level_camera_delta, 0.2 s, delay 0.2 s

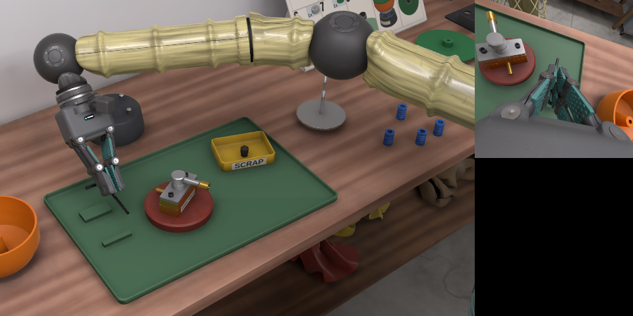R -192 871 988, 39 73 -56, -81 -1 -58, 4. Camera 957, 2 63 77, 100 -3 0

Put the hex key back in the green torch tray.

R496541497498500497496
